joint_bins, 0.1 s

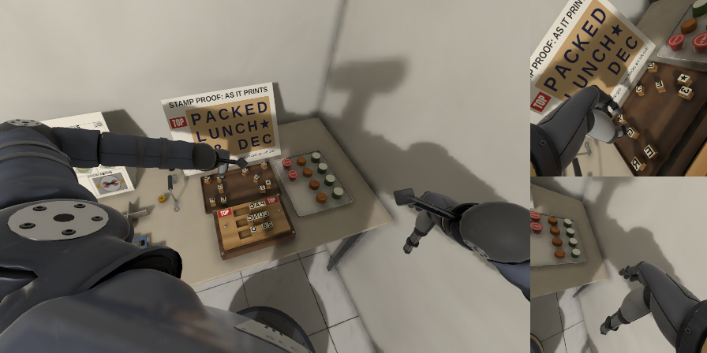R joints 52 45 -59 133 35 -98 69, 458 -147 261, 0 0 -100, 100 0 0, 96, tips 15 -12 123, 21 106 124, 4 106 125, -13 107 122, -28 104 102. L joints 48 75 -82 112 25 -57 84, 466 402 101, -3 5 -100, -93 -38 1, 11, tips 15 -28 124, 15 -66 126, 6 -43 74, -10 -41 66, -21 -39 60. Torso joints 784. Base. Head 29 52. Camera 115 36 708, 53 30 -79, 49 -87 0

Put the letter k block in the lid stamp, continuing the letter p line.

128 128 128 128 128 129 128 255 128 128 128 128 128 128 128 128 128 128 128 128 128 128 128 126 127 127 114 132 147 117 30 128 128 128 128 128 128 128 128 128 128 128 128 128 128 128 128 128 128 128 128 128
